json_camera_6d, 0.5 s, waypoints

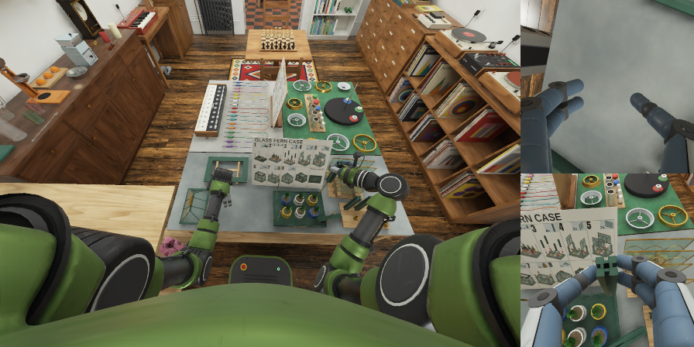R 333 -33 728, 5 -33 94, 100 2 -4, 17, tips 0 -17 144, 12 17 146, -12 17 146. L -183 141 942, -1 76 65, -30 -62 73, 55, tips 0 36 145, 12 -36 147, -12 -36 146. Base. Camera 951, 0 -51 -86
{"right": {"position": [0.333, -0.033, 0.728], "rotation": [0.006, -0.945, -0.328, 0.999, 0.021, -0.044], "gripper": 0.017, "thumb": [0.000, -0.017, 0.144], "index": [0.012, 0.017, 0.146], "middle": [-0.012, 0.017, 0.146]}, "left": {"position": [-0.183, 0.141, 0.942], "rotation": [-0.955, 0.183, -0.232, -0.295, -0.619, 0.728], "gripper": 0.055, "thumb": [0.000, 0.036, 0.145], "index": [0.012, -0.036, 0.147], "middle": [-0.012, -0.036, 0.146]}, "base": [0.000, 0.000, 0.000]}

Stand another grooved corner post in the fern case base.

{"right": {"position": [0.333, 0.022, 0.820], "rotation": [0.006, -0.945, -0.327, 0.999, 0.022, -0.044], "gripper": 0.002, "thumb": [0.000, -0.005, 0.140], "index": [0.012, 0.006, 0.142], "middle": [-0.012, 0.006, 0.142]}, "left": {"position": [-0.183, 0.141, 0.942], "rotation": [-0.955, 0.183, -0.232, -0.295, -0.619, 0.728], "gripper": 0.055, "thumb": [0.000, 0.037, 0.145], "index": [0.012, -0.036, 0.147], "middle": [-0.012, -0.036, 0.146]}, "base": [0.000, 0.000, 0.000]}
